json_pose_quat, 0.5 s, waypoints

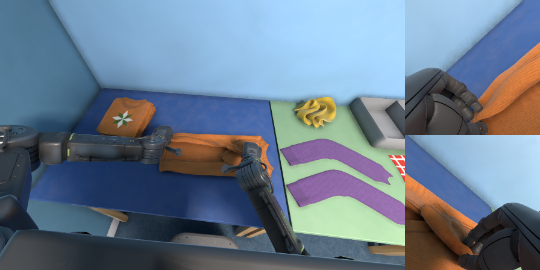R 459 -134 805, 33 -6 -94, 92 -19 34, 10, tips 13 31 104, 18 54 106, 3 54 106, -12 55 103, -25 57 93. L 504 175 801, 25 1 -97, -97 -4 -25, 12, tips 13 -28 104, 18 -53 106, 3 -52 105, -11 -55 104, -25 -57 93. Base. Head 5 54. Camera 125 7 1381, 58 5 -81, 8 -100 0
{"right": {"position": [0.459, -0.134, 0.805], "rotation": [0.133, 0.763, 0.623, 0.110], "gripper": 0.010, "thumb": [0.013, 0.031, 0.104], "index": [0.018, 0.054, 0.106], "middle": [0.003, 0.054, 0.106], "ring": [-0.012, 0.055, 0.103], "little": [-0.025, 0.057, 0.093]}, "left": {"position": [0.504, 0.175, 0.801], "rotation": [0.091, -0.717, 0.686, -0.086], "gripper": 0.012, "thumb": [0.013, -0.028, 0.104], "index": [0.018, -0.053, 0.106], "middle": [0.003, -0.052, 0.105], "ring": [-0.011, -0.055, 0.104], "little": [-0.025, -0.057, 0.093]}, "base": [0.000, 0.000, 0.000], "head": [0.080, 0.949]}

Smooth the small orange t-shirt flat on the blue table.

{"right": {"position": [0.431, -0.135, 0.830], "rotation": [0.103, 0.728, 0.671, 0.098], "gripper": 0.037, "thumb": [0.013, 0.014, 0.104], "index": [0.018, 0.064, 0.105], "middle": [0.003, 0.063, 0.105], "ring": [-0.011, 0.064, 0.103], "little": [-0.023, 0.065, 0.091]}, "left": {"position": [0.478, 0.176, 0.824], "rotation": [0.068, -0.711, 0.697, -0.063], "gripper": 0.037, "thumb": [0.013, -0.014, 0.105], "index": [0.018, -0.064, 0.105], "middle": [0.004, -0.064, 0.105], "ring": [-0.010, -0.064, 0.102], "little": [-0.024, -0.065, 0.092]}}
